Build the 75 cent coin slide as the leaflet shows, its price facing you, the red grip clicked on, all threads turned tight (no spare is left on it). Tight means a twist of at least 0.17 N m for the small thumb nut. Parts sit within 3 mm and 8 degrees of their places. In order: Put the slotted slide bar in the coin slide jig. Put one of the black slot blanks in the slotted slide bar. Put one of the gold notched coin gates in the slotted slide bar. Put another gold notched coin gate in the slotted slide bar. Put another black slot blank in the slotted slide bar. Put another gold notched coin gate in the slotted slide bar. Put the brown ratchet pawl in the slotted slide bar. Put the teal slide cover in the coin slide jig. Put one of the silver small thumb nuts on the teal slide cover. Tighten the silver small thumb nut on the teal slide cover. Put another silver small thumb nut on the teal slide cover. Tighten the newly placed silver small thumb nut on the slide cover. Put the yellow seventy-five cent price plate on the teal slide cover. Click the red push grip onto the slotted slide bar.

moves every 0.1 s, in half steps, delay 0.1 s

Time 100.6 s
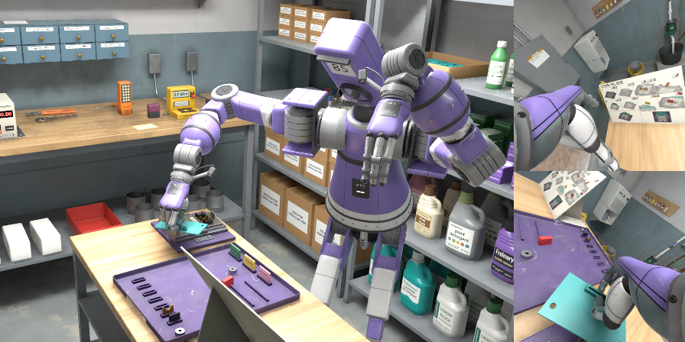C520 R450689630498600496457496410001t518534606i519556607m507545563r490542557e488615720 L564597515500600500539500592096t515512623i521394624m504394625r487393622e627601547

R468494595502572499500e564522549
R473502584502562499500e552524535
R478512567502550499500e535522522
R487522539502528499500e517520509
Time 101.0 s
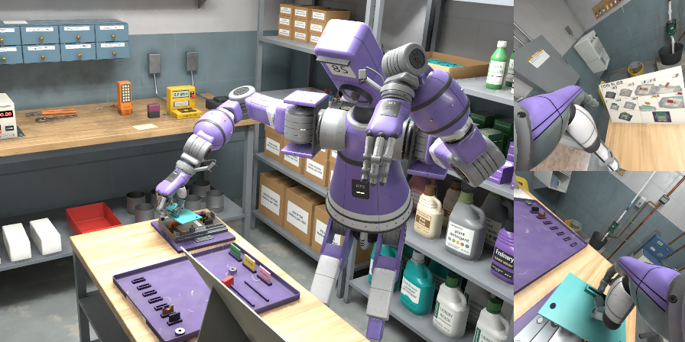C520 R443689649497600498420497440001t518534606i519556607m507545563r490542557e500619728 L565597515500600500539500592096t515512623i521394624m504394625r487393622e627601547

R494528517502512499500e502518499
R497522504
hold
hold
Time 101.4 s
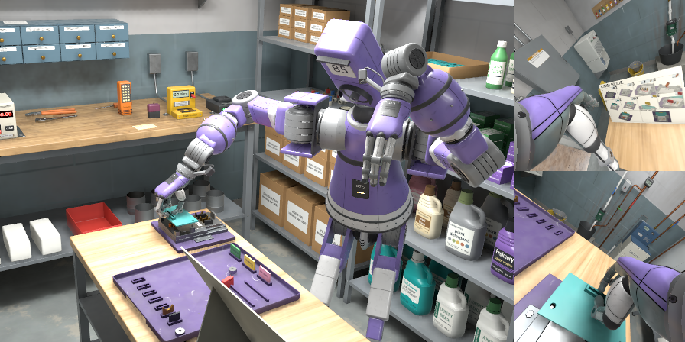C520 R442693653498600499415497448001t518534606i519556607m507545563r490542557e500622728 L564597515500600500539500592096t515512623i521394624m504394625r487393622e627601547

hold
hold
R500506500500502500500
R498512501500504500500
R498516501
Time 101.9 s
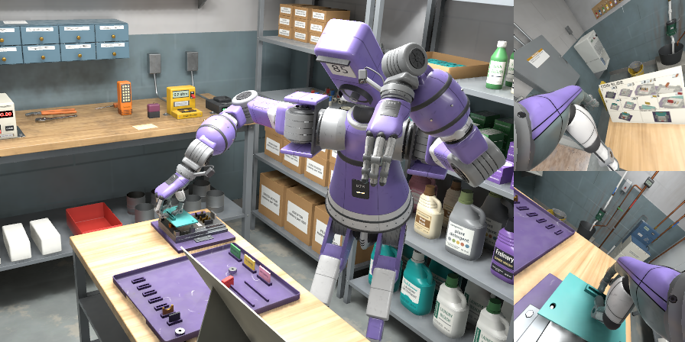C520 R442694653498600499415497448001t518534606i519556607m507545563r490542557e500622728 L564597515500600500539500592096t515512623i521394624m504394625r487393622e627601547

R500514500
hold
R500502500
hold
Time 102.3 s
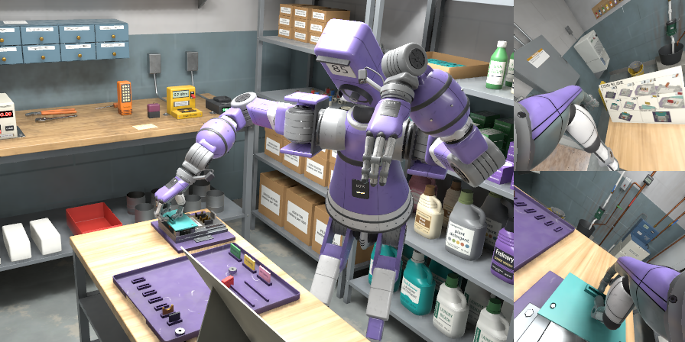C520 R442696653498600499414497449001t518534606i519556607m507545563r490542557e499624728 L564597515500600500539500592096t515512623i521394624m504394625r487393622e627601547

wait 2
R500502500
R501506502501500502500t500507496i500494497r500501499
Rt500502499i500498499r500500499
Rt500499500i501500500r500499500
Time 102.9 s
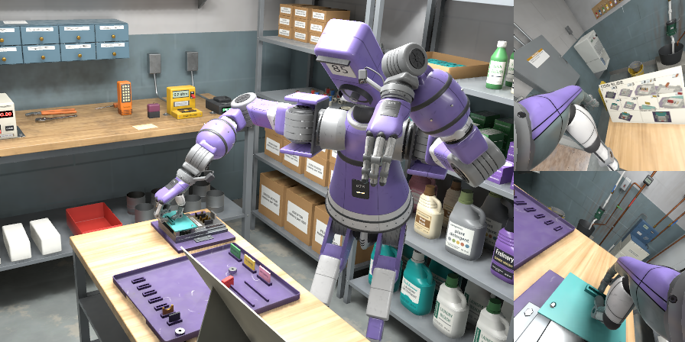C520 R442697653497600499414497449001t518534606i519556608m507545563r490543556e499624728 L564597515500600500539500592096t515512623i521394624m504394625r487393622e627601547

R500500500t500498500i500501500r500499501
Rt500497500i500502499r500500501
Rt500497500i500503500
Rt500495501i500507500m500500502r500500501
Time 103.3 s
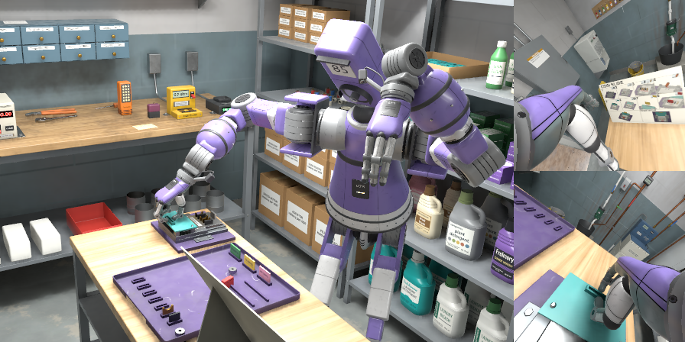C520 R442697653497600499414497449006t518531606i519559607m507545563r490542557e499624728 L564597515500600500539500592096t515512623i521394624m504394625r487393622e627601547

Rt500495500i499508500m500499505r500499505
Rt500497500m500499507r500498506
Ri499503500m500499507r500499506
R500498500i499501500m500500505r500499504
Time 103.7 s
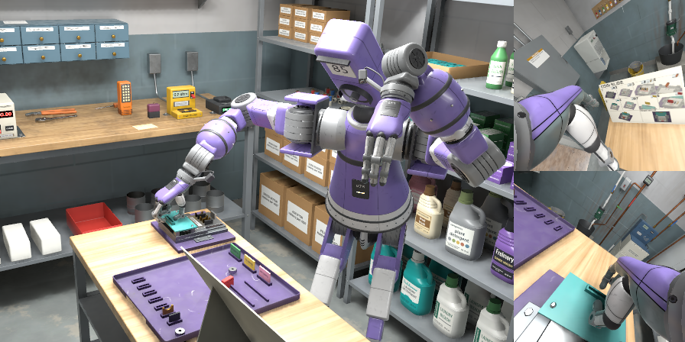C520 R442697653497600499414497449014t518526607i518566607m507543571r490540563e499624728 L564597515500600500539500592096t515512623i521394624m504394625r487393622e627601547

R500488500m500500503r500500503
R500474500
R500458500m500500501
R500450500e507480505
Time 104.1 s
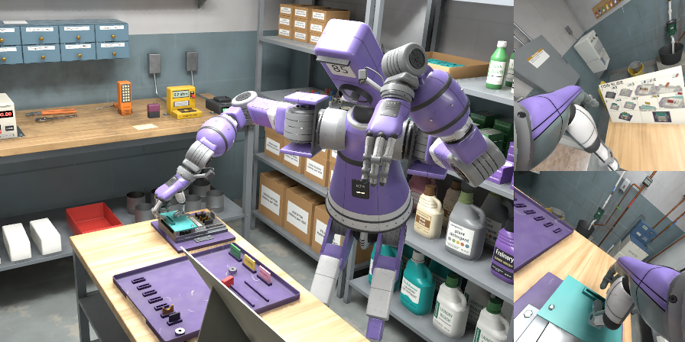C520 R442692653497600499414497449014t518526607i517567607m507543574r490540566e500621728 L564597515500600500539500592096t515512623i521394624m504394625r487393622e627601547

R500456500e506486503
R500470500e507492505
R500482500
hold
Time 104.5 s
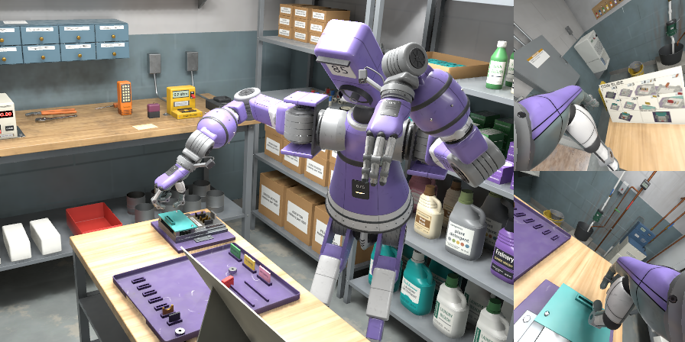C520 R442686653497600499414497449014t518526607i517567607m507543574r490540566e501619729 L564597515500600500539500592096t515512623i521394624m504394625r487393622e627601547

hold
R500502500
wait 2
Rt500500501i500502503m500500501
Rt500494508i499509511m499501512
Rt500481516i500523517m498510532
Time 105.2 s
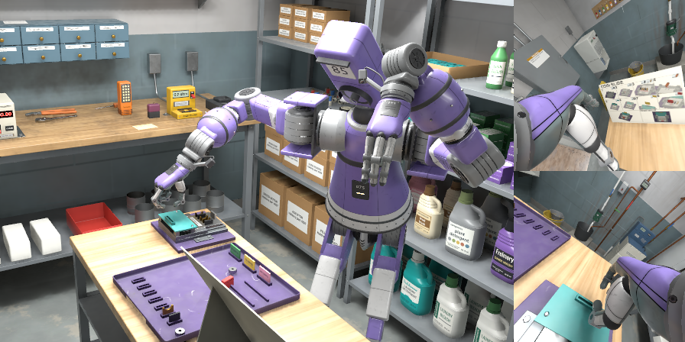C520 R442685653497600499414497449015t518526608i517568610m506543575r490540566e501619729 L564597515500600500539500592096t515512623i521394624m504394625r487393622e627601547

Rt501471515i503532512m499538546
Rt499471507i506526504m501559536
Ri506513500m502543517
Rt497492499i504505499m501525501
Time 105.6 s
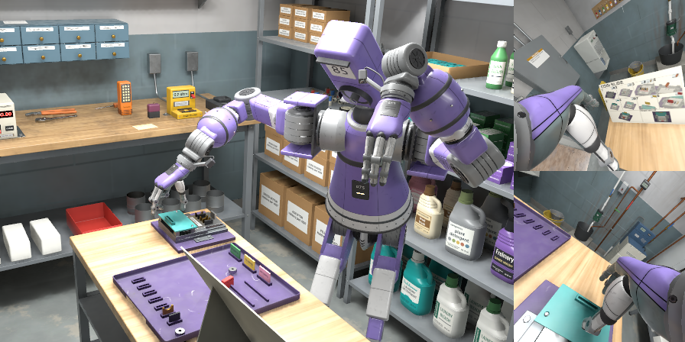C520 R442685653497600499414497449088t518494624i521604625m506590626r490540566e501619729 L564597515500600500539500592096t515512623i521394624m504394625r487393622e627601547

Rt498496499i502501500m500511499
hold
hold
R506500494500486500500t500503501i500499500m500499500
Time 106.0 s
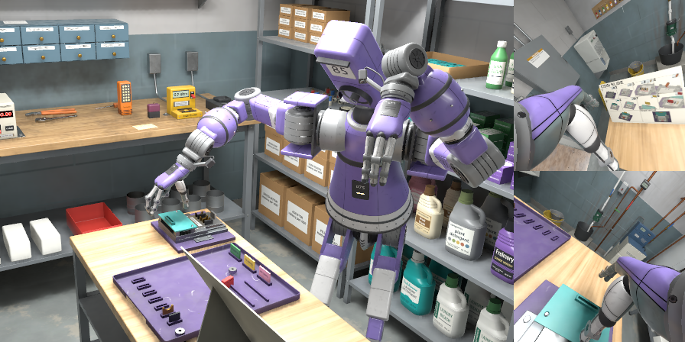C520 R442685653497600499414497449096t515489623i524605625m506606625r490540566e501619729 L564597515500600500539500592096t515512623i521394624m504394625r487393622e627601547

R513502486500468500500t500513502i500493501m500493500
R521504479500450500500t500517502i500488501m500488500
R527504474501436497500t500514500i500487500m500488500e478448485
R529504470501428497500t500510500i500489500m500488500e473452481
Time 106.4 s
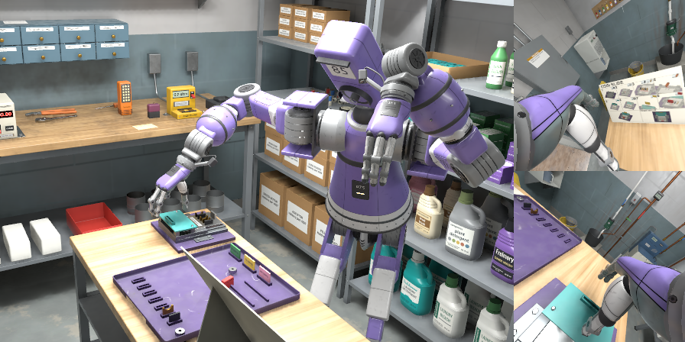C520 R445686650497600499430497429079t515502625i524595626m506597625r490540566e499612728 L564597515500600500539500592096t515512623i521394624m504394625r487393622e627601547

R530504467500426500500t500511500i500489500m500488500e470480478
R530506467500426500500t500514500i500488500m500488500e476516486
R531504469500428500500t500513500i500489500m500488500e476538486
R531504469499426498500i500489500m500488500e470544480
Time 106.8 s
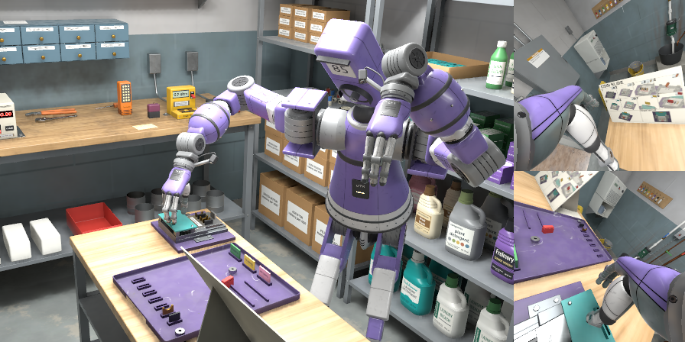C520 R451686644498600499469498405053t515515625i524582626m506583625r490540566e495610725 L564597515500600500539500592096t515512623i521394624m504394625r487393622e627601547

R530502467499426498500t500502500i500495500m500495500e465540474
R530504467500426500500t500501500i500496500m500495500
R533504468500426500500t500504499i500497499m500498499
R531506469502428499500t500501500i500498500m500498500
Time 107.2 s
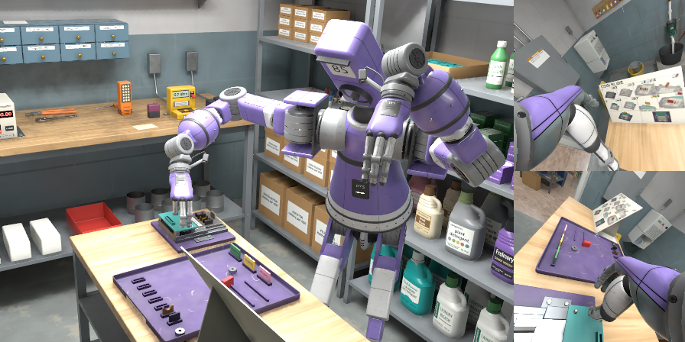C520 R458687637500600498528498404035t515522625i524572626m506572625r490540566e486619717 L564597515500600500539500592096t515512623i521394624m504394625r487393622e627601547

R530506467502426499500
R530504467500426500500
R531504469500428500500
R531504469503428501500
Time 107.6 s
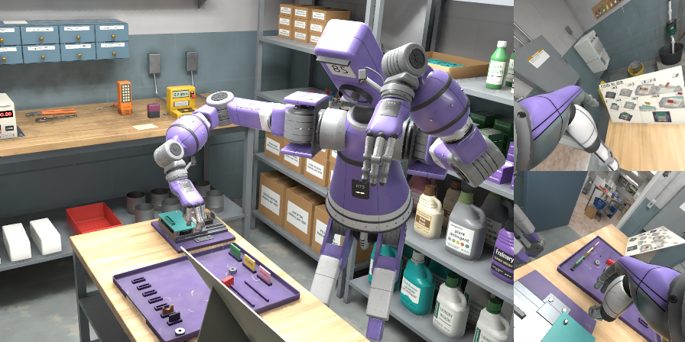C520 R464688631501600498568498427033t515523625i524570626m506571625r490540566e477619708 L564597515500600500539500592096t515512623i521394624m504394625r487393622e627601547

R531504469503428501500
R530504467500428500500
R530506467500426500500
R531506469501428502500
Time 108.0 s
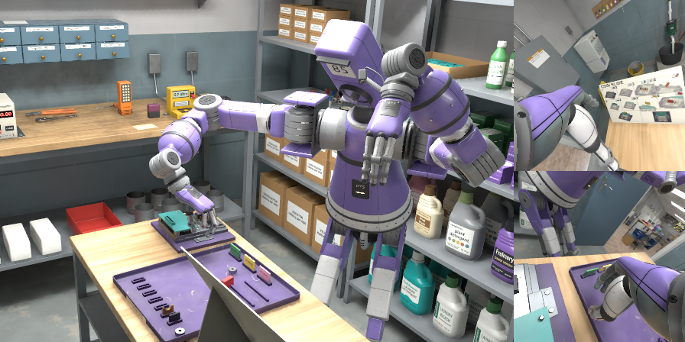C520 R471689623501600499597498478033t515523625i524570626m506571625r490540566e467619689 L564597515500600500539500592096t515512623i521394624m504394625r487393622e627601547

R531504469501428502500
R531504469500428500500
R530504467500428500500e483492411
R532504466501426502500e489492410
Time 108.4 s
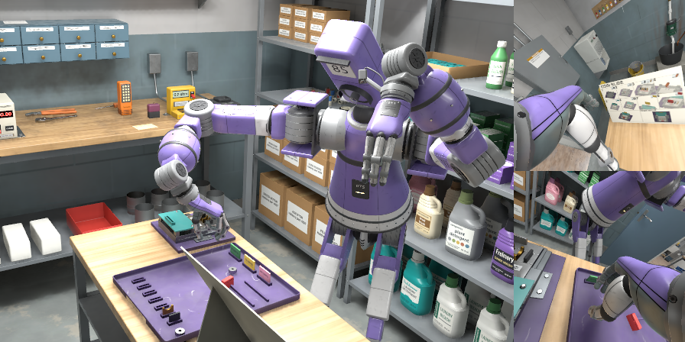C520 R477690617501600500596499529033t515523625i524570626m506571625r490540566e462619672 L564597515500600500539500592096t515512623i521394624m504394625r487393622e627601547

R530502467501426502500e494496412
R532506471500430500500e499500420
R533504468500428500500
R531504469501428502500
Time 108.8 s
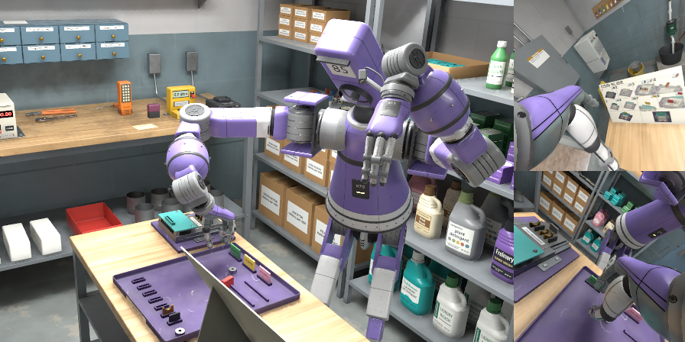C520 R483691611500600500572500569033t515523625i524570626m506571625r490540566e462618658 L564597515500600500539500592096t515512623i521394624m504394625r487393622e627601547

R533504468500426500500
R531506469500430500500
R529510470498432501500e515498437
R525516475498442501500e516498446
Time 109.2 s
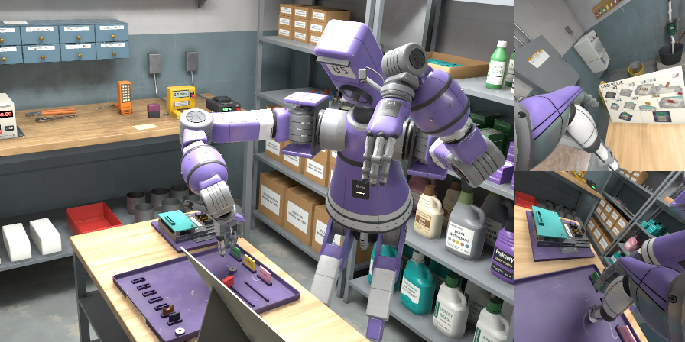C520 R489692605500600501528499596033t515523625i524570626m506571625r490540566e464619643 L564597515500600500539500592096t515512623i521394624m504394625r487393622e627601547

R519522480500454500500e517504452
R510528490500474500500
R504532495
R500520500498498501500
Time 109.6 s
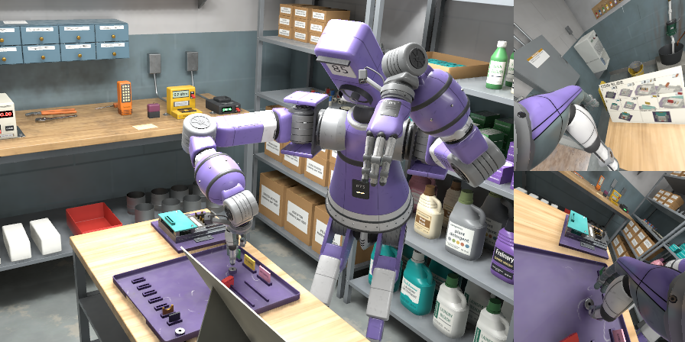C520 R493697600500600500494500600033t515523625i524570626m506571625r490540566e467620633 L565597515500600500539500592096t515512623i521394624m504394625r487393622e627601547

R500508500
R500500500500500500500
hold
hold
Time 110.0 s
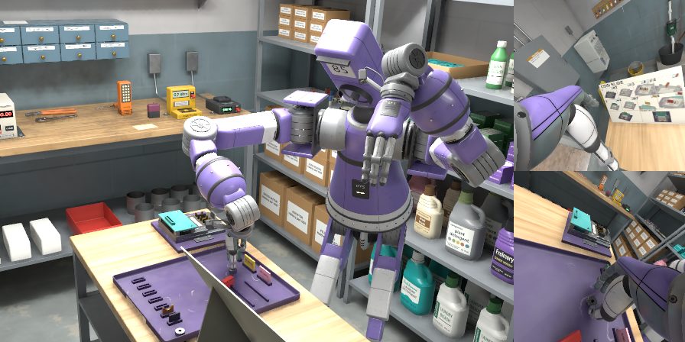C520 R493699601500600500493500600033t515523625i524570626m506571625r490540566e467621633 L565597515500600500539500592096t515512623i521394624m504394625r487393622e627601547

R500516500
R503530501
R503532501502500499500
R500524500
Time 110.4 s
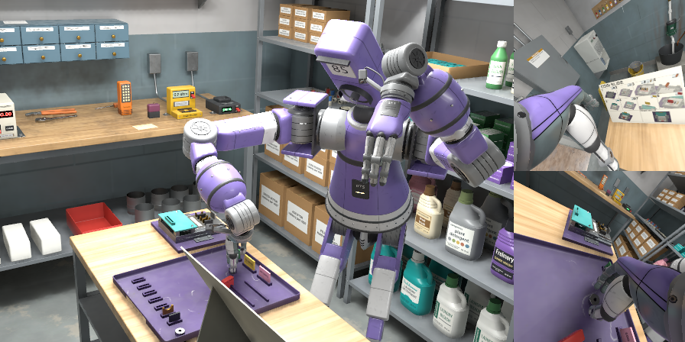C520 R494703601500600500493500600033t515523625i524570626m506571625r490540566e467622632 L564597515500600500539500592096t515512623i521394624m504394625r487393622e627601547

R500514500
hold
R500500500
Rt500503500i500497500m500497500
Rt500505500i500494500m500495500
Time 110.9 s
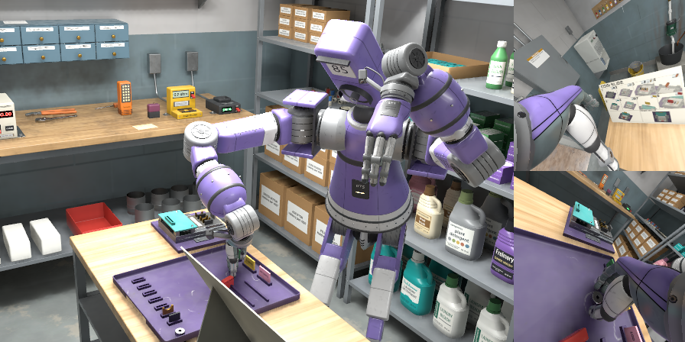C520 R494705601500600501493499600033t515523625i524570626m506571625r490540566e468624631 L564597515500600500539500592096t515512623i521394624m504394625r487393622e627601547

Rt500505500m500495500
Rt500505500i500494500m500495500
Rt500505500i500494500m500495500
Rt500505500i500494500m500495500
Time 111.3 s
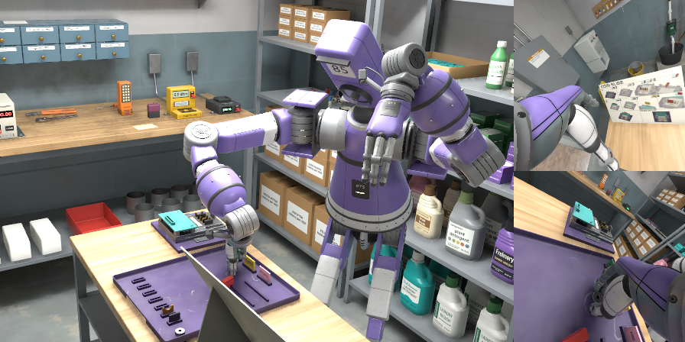C520 R494705601500600500493500600021t515529625i524564626m506566625r490540566e468624631 L564597515500600500539500592096t515512623i521394624m504394625r487393622e627601547

Rt500501500i500499500m500495500
Rt500503499i500497499m500499499
Rt500509497i499495498m500497498r500500499
Rt501514496i499493498m500496498r500500497
